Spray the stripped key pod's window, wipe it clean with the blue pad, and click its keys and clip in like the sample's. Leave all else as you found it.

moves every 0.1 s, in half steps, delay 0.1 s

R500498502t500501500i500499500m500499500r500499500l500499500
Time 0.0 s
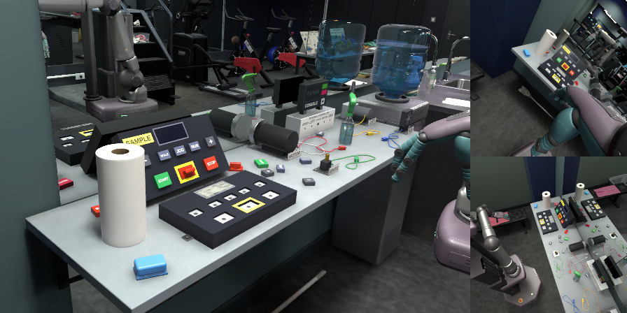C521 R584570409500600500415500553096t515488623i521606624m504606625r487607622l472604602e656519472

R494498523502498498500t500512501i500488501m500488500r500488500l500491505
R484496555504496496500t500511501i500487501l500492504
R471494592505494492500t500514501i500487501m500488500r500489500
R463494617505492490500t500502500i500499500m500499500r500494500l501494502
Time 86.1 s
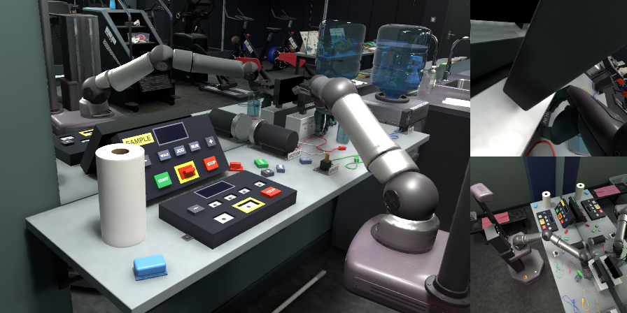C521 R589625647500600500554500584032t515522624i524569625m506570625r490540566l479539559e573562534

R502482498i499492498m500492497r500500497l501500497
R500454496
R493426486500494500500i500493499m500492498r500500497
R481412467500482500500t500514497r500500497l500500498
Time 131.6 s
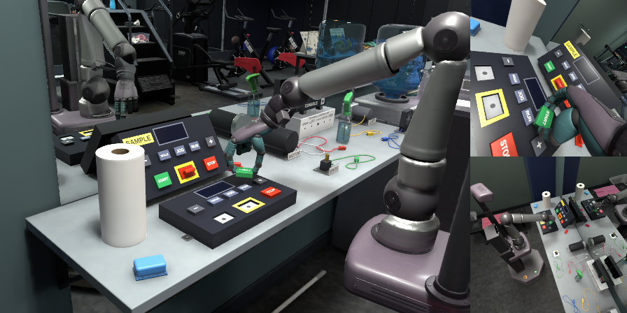C521 R509607501500600500400500504039t516519624i523573626m507573625r490542556l478542551e603516462

R468498372498426500500
R468498374498426500500
R469500378498428502500
R469506382498430502500e461508563
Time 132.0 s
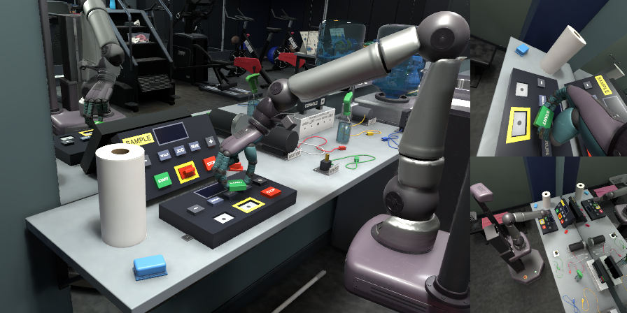C521 R503607480501600500407501463039t516519624i523573626m507573625r490542556l478542551e601516466

R474512400498438502500
R482520423500448500500
R488524451500464500500
R494524474500478500500
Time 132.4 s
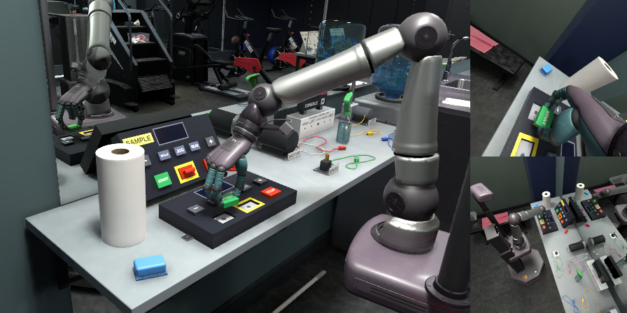C521 R498609463500600500426500433039t516519624i523573626m507573625r490542556l478542551e594517476

R499518488
hold
hold
hold
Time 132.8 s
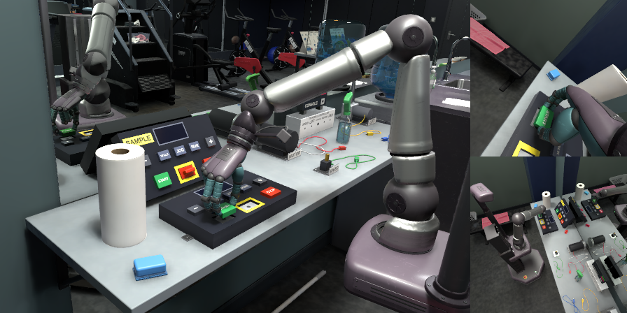C521 R497612459500600500433500426039t516519624i523573626m507573625r490542556l478542551e590518480

R502498502
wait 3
R502498502
hold
hold
R502504502500498500500
R502512500500496500500
R502516500
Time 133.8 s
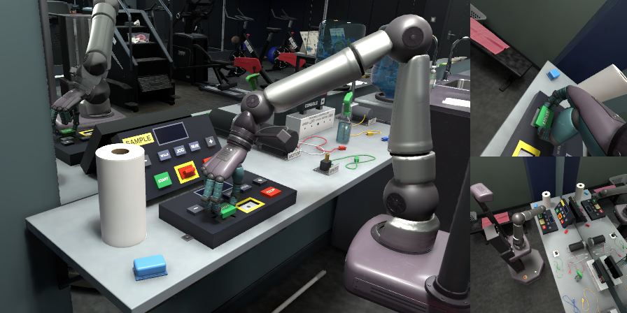C521 R497613460500600500433500426039t516519624i523573626m507573625r490542556l478542551e590518480

R502518500
hold
hold
hold
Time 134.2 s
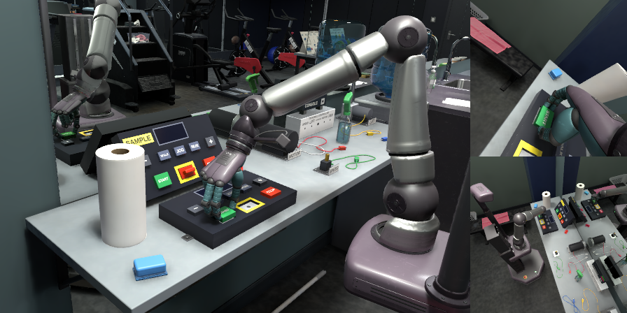C521 R497615460500600500434500425039t516519624i523573626m507573625r490542556l478542551e589519482

R502502500
hold
hold
R502494500
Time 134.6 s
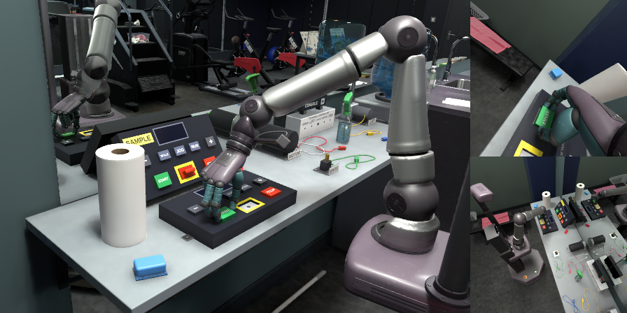C521 R497615460500600500434500425039t516519624i523573626m507573625r490542556l478542551e589519482

R502488500i500493498m499494499r500501500
hold
hold
R504502500
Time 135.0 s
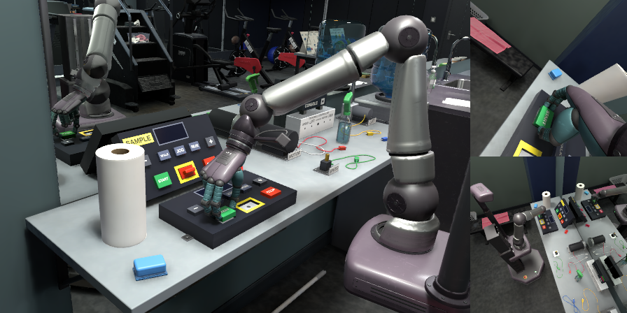C521 R497615460500600500434500425039t516519624i524573625m506573625r490543556l478542551e589519482

R504510500
hold
R502506500
hold
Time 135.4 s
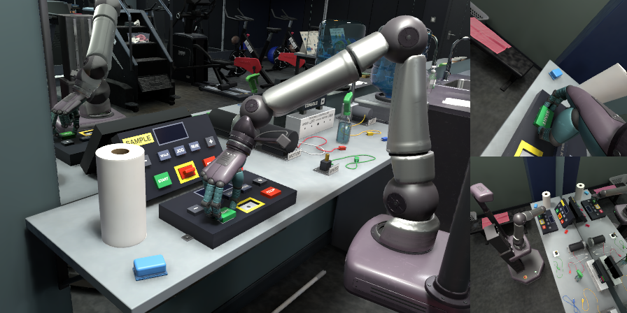C521 R497615459500600500434500425039t516519624i524573625m506573625r490543556l478542551e589519482

hold
hold
R502500500t500507499i500496500m500497499
Rt500499500i500499500m500499500
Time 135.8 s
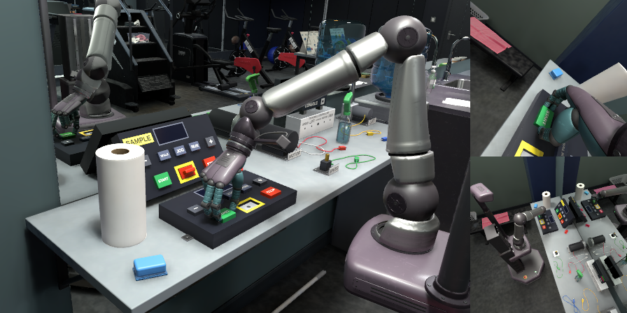C521 R497616459500600500434500425039t516519624i524573625m506573625r490543556l478542551e589519482

R502498500t500498500i500502500m500502500
R502494500t500496500i500504500m500504500
R502482502t500495500i500507500m500508500r500499502l500499501
R504470504t500496500m500506500r500500504l501497503
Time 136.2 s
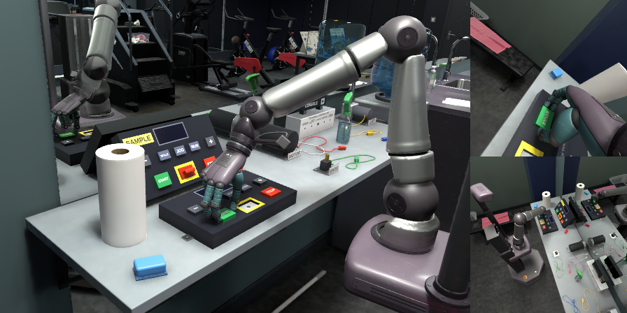C521 R497616459500600500434500425044t515516624i524575625m506575626r490543556l478542551e589519482

R513466515502500498500t500498500r500499504l501498505
R526472526506500496500r500497504
R531490536508500493500r500497504l500500502
R533506536508500493500r500499504l500500502
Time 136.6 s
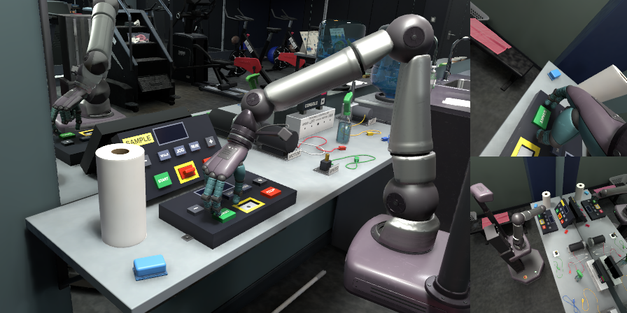C521 R499611461501600501434502425053t515513624i524580625m506581626r490542561l479539555e592518479

R524522526506500494500r500501503
R515528515r500500502l500500502
R506524506r500500502l500500502
hold
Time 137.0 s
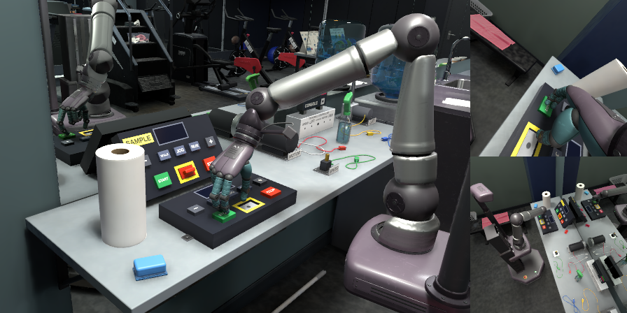C521 R503613466504600504434506425053t515513624i524580625m506581625r490541565l478539557e593518478

Ri499500500l501500502
Rm500500501
hold
hold
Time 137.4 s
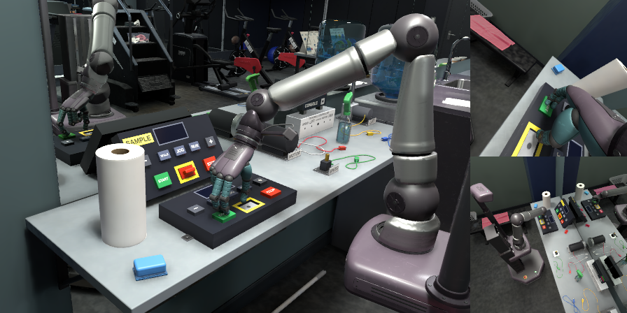C521 R503614466504600504434505425053t515513624i524580625m506580625r490540566l479539560e592518479

R505486514504508498500t500512500i500488501m500489501
R506464528504518498500
R510460553504538500500t500512500i500488500m500488500
R513468571502554502500t500503500i500494500m500494500
R517484585500566502500t500503500m500496500
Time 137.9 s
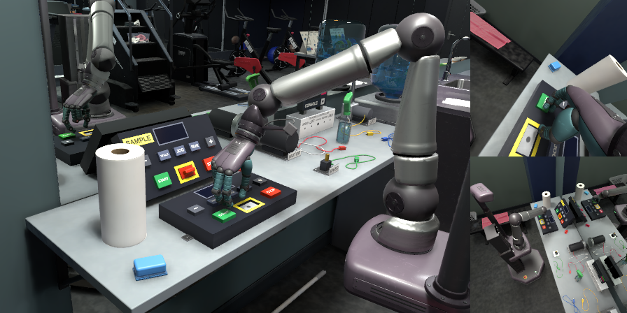C521 R503610469505600504428506431031t515524625i524569626m506570626r490540566l479539560e596517475

R515494591500570502500t500500499i500498500m500499500
R515498593500572502500t500506499i499496499m500496499r500500499l500500499
R515498593502572502500t500502499i499499499m500498499r500500499
R517498593502572504500t500506499i499498499m500496499
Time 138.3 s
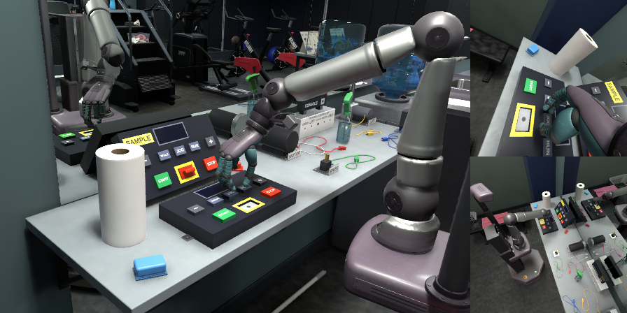C521 R505608483505600503408506462024t516526624i524565626m506566625r490540566l479539560e600516467

R517498593502572504500t499500500i500502500m500501500r500500501l500500501
R515498593500572504500t499499501r500500501l500500501
R515498593500572502500
R515498595500574502500
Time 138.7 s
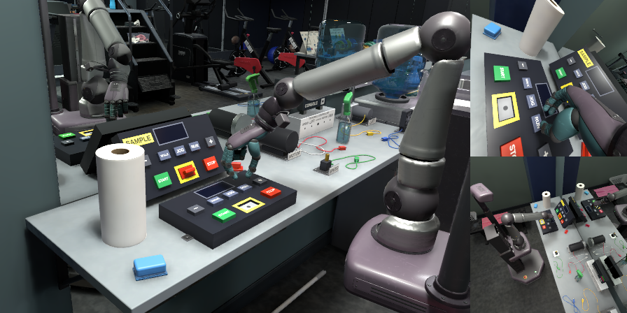C521 R508608498504600501400504501021t515529624i523565625m506565625r490540566l479539560e602516463

R515498595502574502500
R515498593502574504500
R515496593502572504500
R513496591502572504500
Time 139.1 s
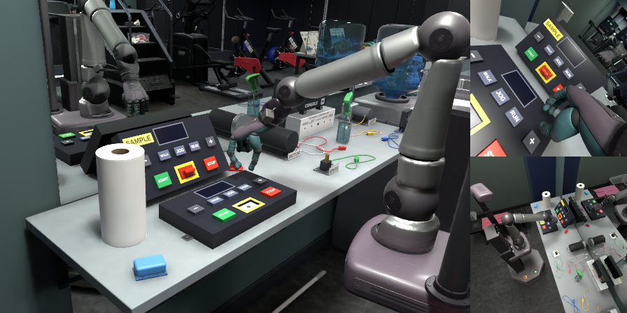C521 R510608513504600500409504541023t515528624i523565625m506565625r490540566l479539560e602516464

R511496591502574504500
R507498592502574504500
R503498592502574502500
R497498591502574502500
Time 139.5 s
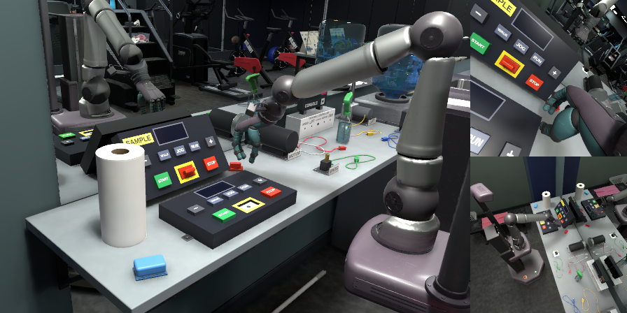C521 R511608528502600499432502574023t515528624i523565625m506565625r490540566l479539560e599516469

R491498587502574502500
R480498582502572502500
R474498574502568502500
R471500560504558502500e438524559
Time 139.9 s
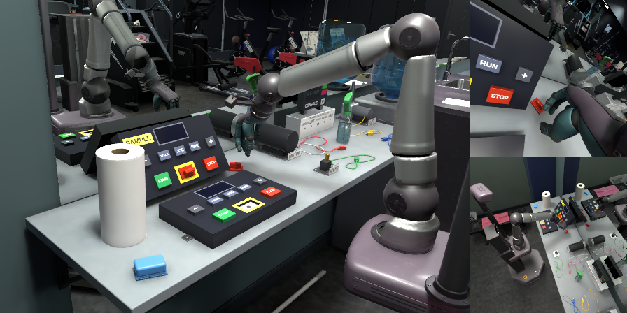C521 R510608540501600499462502593023t515528624i523565625m506565625r490540566l479539560e591518478

R473502546504544502500e448522548
R480506530502530500500
R487508517500518500500
R495508508500510500500
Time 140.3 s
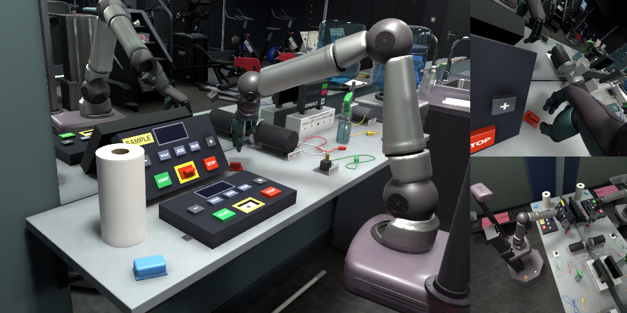C521 R505608551500600500494500600023t515528624i523565625m506565625r490540566l479539560e582521486

hold
hold
hold
hold
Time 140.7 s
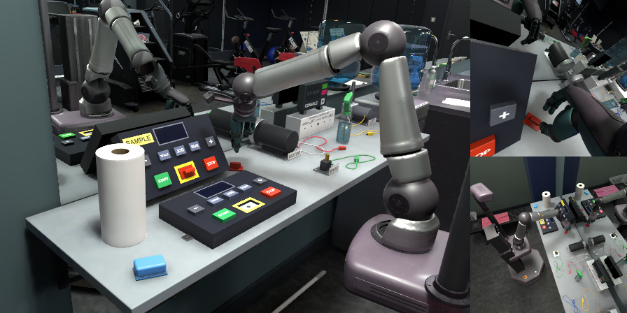C521 R504609552500600500499500600023t515528624i523565625m506565625r490540566l479539560e580522487

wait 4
R502526500
R502554500
R502572500500498500500
R504568500t500506500i500496500m500496500
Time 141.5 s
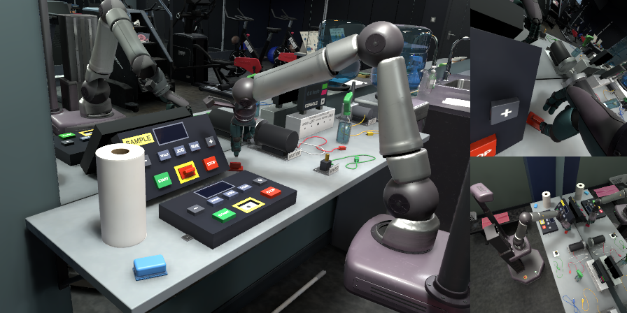C521 R504614552500600500498500600023t515528624i523565625m506565625r490540566l479539560e579523488

R504552498
R502534498m500496500
Rt500505500i500496500m500496500
Rt500504500i500496500m500496500
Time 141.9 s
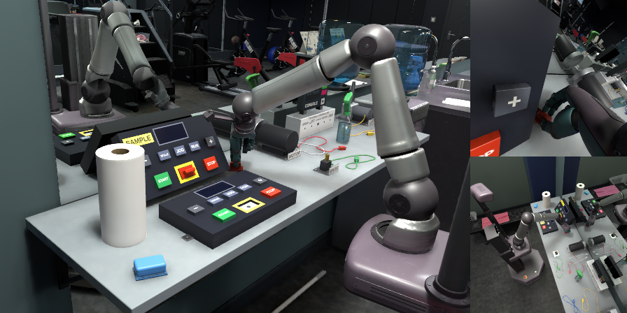C521 R505623552500600500498500600013t515534624i523561625m506561625r490540566l479539560e576524490

Rt500505500i500496500m500496500
R502500500t500501499i501500500m501500500
Rt501509497i500497499m500497498r500500498l500500499
Rt502516494i499494498m500494497r500500497l501500497
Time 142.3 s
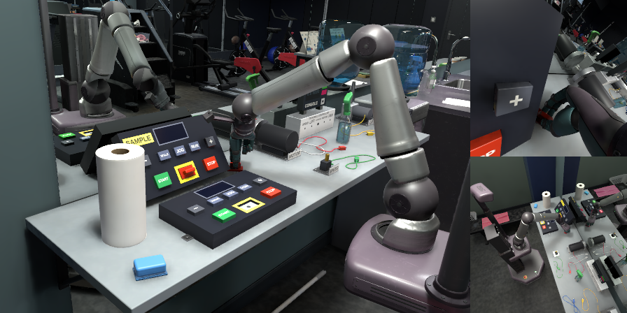C521 R504623552500600500498500600009t515535625i524559625m506559625r490540566l479539560e576525491

Rt502520493i498491497m499491496
Rr500500497l501501497
Ri498490496m499491496r500500497l501500497
Rr500500497
R504484500r500500497l500500498
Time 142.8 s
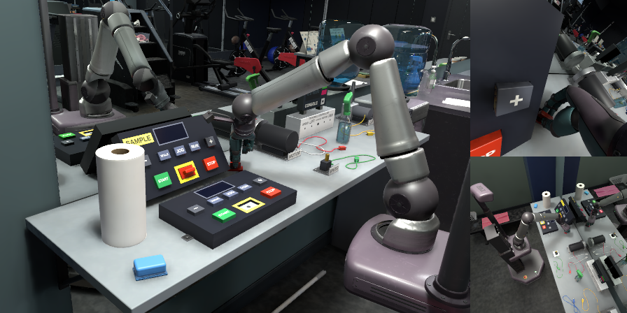C521 R504623552500600500498500600006t515538624i524559625m506559625r490540562l479540556e576525491

R504458498r500500497l500500498
R515432483500494502500
R531422460500484502500r500501498l500501498
R545426428500472500500
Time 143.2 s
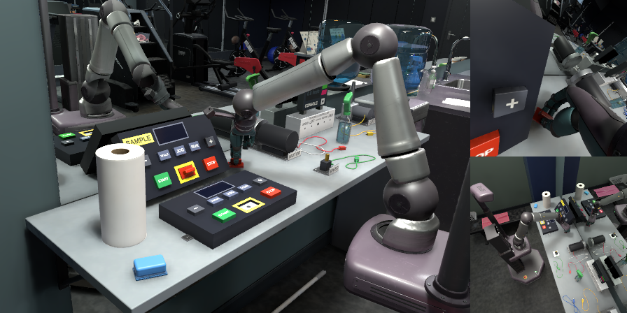C521 R505618551500600500497500600006t515537624i523559625m506559625r491540559l479540553e578523489

R547440402500464500500
R539456383500460500500r499501499l500501499
R528472369500460500500
R518482364500460498500
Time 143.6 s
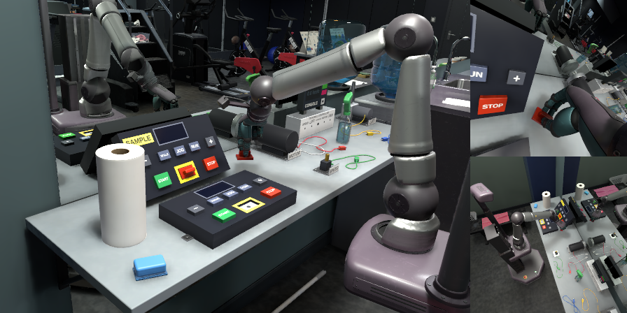C521 R511608538499600500480500598006t515537624i523559625m506559625r490541557l479541552e592517476

R507492361500460498500r500501499
R501496359498460500500
R497498360498460500500
R497498360498460500500
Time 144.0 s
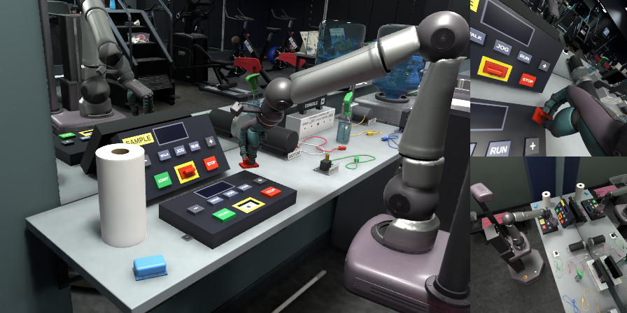C521 R513606515500600501459499591006t515537624i523558625m506559625r490542556l478541551e602516463

R497500360500460500500
R498504364500462500500
R498508370498462500500
R500514390498466500500
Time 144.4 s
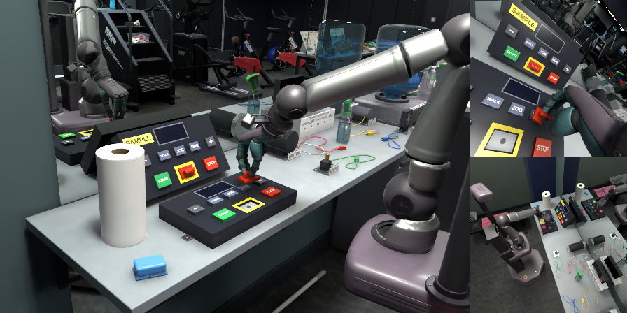C521 R512606493500600501440499580006t515537624i523558625m506559625r490542556l478541551e610516456

R500522416498472500500
R502524448498482500500
R502522472498490500500
R501516488
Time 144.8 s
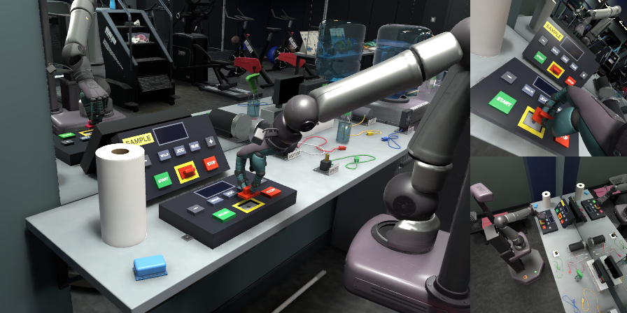C521 R512608478500600500428499569006t515537624i523558625m506559625r490542556l478541551e613516455

hold
hold
hold
R502500502
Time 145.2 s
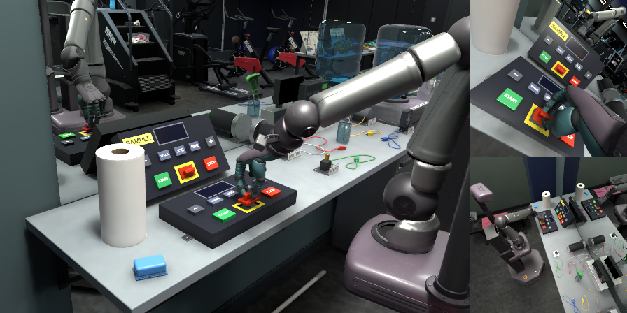C521 R512611476500600500426500567006t515537624i523558625m506559625r490542556l478541551e612516456

hold
hold
hold
hold
R500498504
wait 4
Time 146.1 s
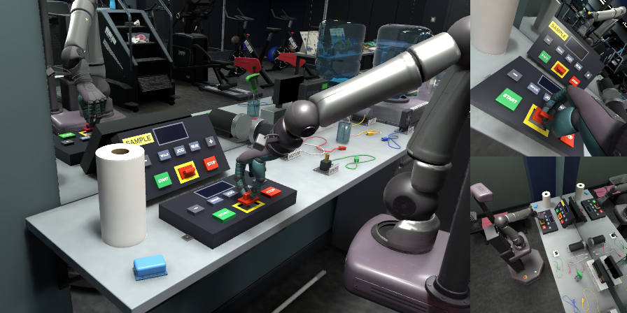C521 R512611476500600500426500567006t515537624i523558625m506559625r490542556l478541551e612516456

R502506500500498500500
R502512500502496500500
R502518500
R502518502
R502514502500498500500
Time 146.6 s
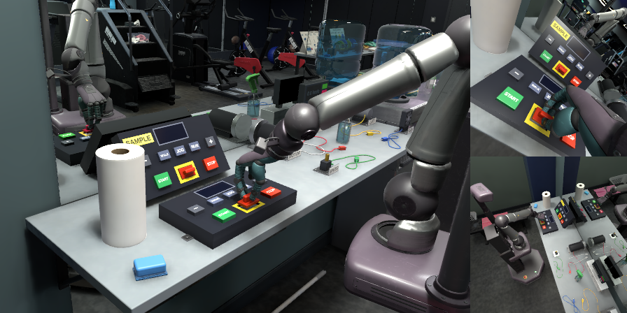C521 R512613476500600500425500566006t515537624i523558625m506559625r490542556l478541551e611516456

hold
hold
hold
R502496500
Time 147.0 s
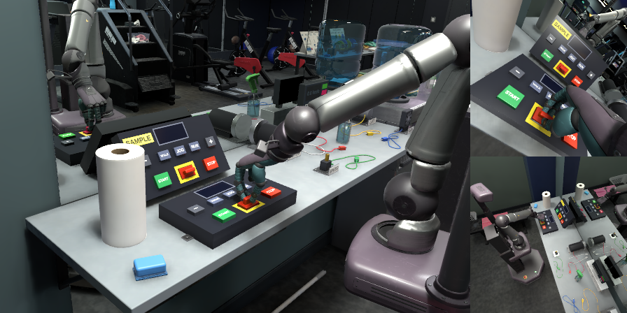C521 R512614476500600500424499565006t515537624i523558625m506558624r490542556l478541551e610516457

R502490500
R502490500500498500500
hold
R502502500
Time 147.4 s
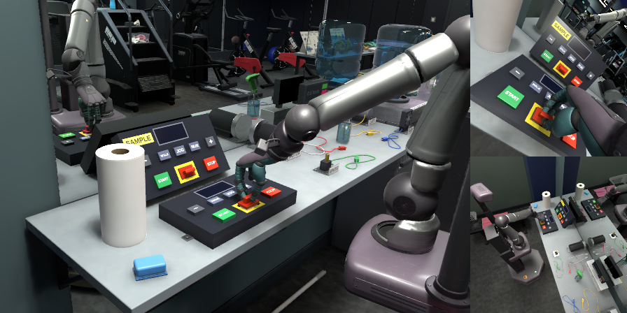C521 R512613476500600500424500565006t515537624i523558625m506558624r490542556l478541551e611516456

R502508500
R502510502
hold
hold
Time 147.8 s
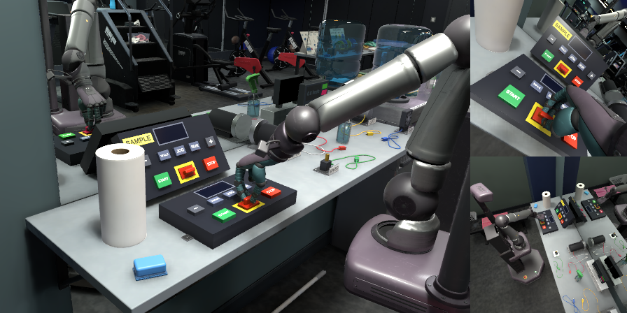C521 R512614476500600500424499565006t515537624i523558625m506558624r490542556l478541551e611516457

hold
hold
R500510500t504527488i498487495m500489495r500501500
R500518500t504529486m500488494
R500526500t504530486i498486494m499487494
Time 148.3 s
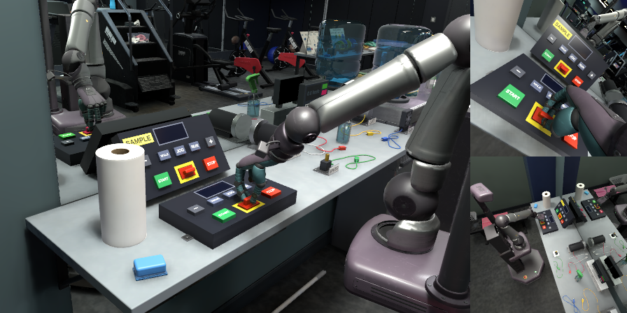C521 R512614476500600500424499565006t515537624i523558625m506558624r490542556l478541551e610516457

R502530500
R502530500
hold
R502528502
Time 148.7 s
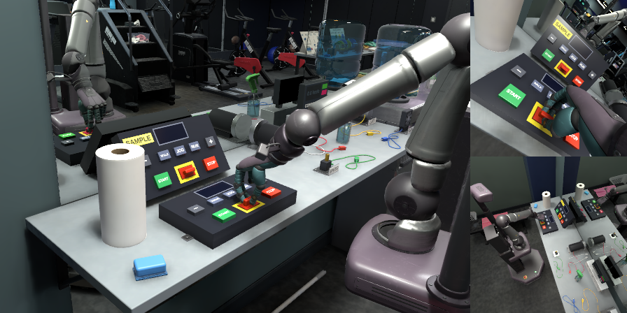C521 R512615476499600501424499565005t514537624i524557624m506557624r490543556l478541551e609516458

hold
hold
R502518502t503523491i498490497m500490496
R502508502t501508498i499497499m500497499
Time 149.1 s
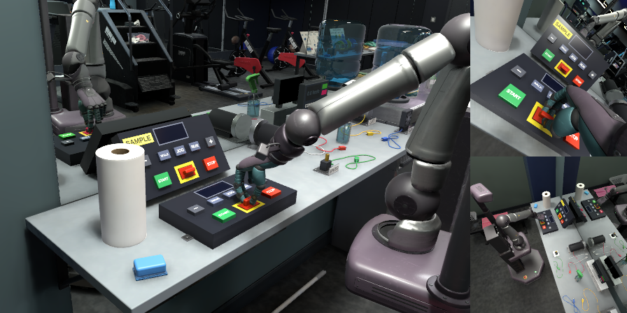C521 R512615476499600500424499565005t514537624i524557624m505557624r490543556l478541551e609516458

R502502502500500498500t500499500i500501500m500501500
R502498502t500497500i500503500m500503500
Rt500495500i501505500m500505500
Rt500492500i500508501m500508501r500499502l500499501
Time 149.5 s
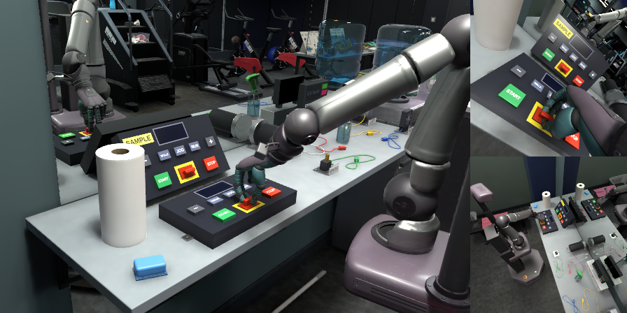C521 R512615476500600500424500565009t514535624i524559625m506559624r490543556l478541551e610516457

Ri500505501m500506501r500498506l500498505
Rt501496500r500499505l500499504e501500512
Rr500499503l500499503
Rr500500502l500500502
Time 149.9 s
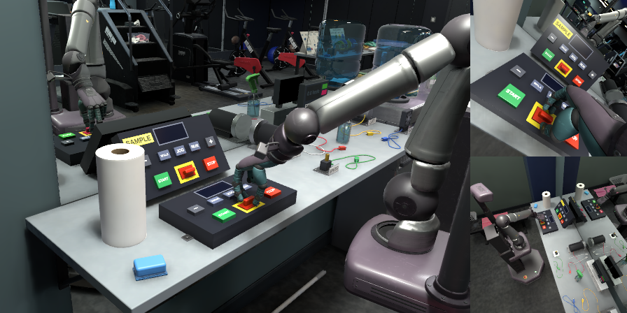C521 R512615476500600500424500565024t515528624i524566626m506566625r490541561l478540555e610516458

Rt500498500i499502500m501502500r500500502e501500514
R502474496t500486500i499514500m501514500r500500502l501500502
R501438488t500482500i500518500m500518500r500500502
R499406464r500500502l500500502
